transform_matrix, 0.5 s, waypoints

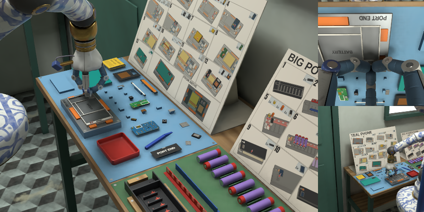R 426 30 38, 0 0 -100, 51 86 1, 4, tips 0 -10 133, 9 5 133, -8 5 133. Base. Camera 40 -1073 717, 42 74 -53, 87 -49 0
matrix: -0.860 0.510 0.005 0.426 0.510 0.860 0.004 0.030 -0.002 0.005 -1.000 0.038; gripper: 0.004; thumb: 0.000 -0.010 0.133; index: 0.009 0.005 0.133; middle: -0.008 0.005 0.133
base: 0.000 0.000 0.000

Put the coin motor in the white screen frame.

matrix: -0.864 0.503 0.003 0.425 0.503 0.864 0.003 0.030 -0.001 0.005 -1.000 0.032; gripper: 0.000; thumb: 0.000 -0.007 0.130; index: 0.004 0.002 0.129; middle: -0.003 0.002 0.129
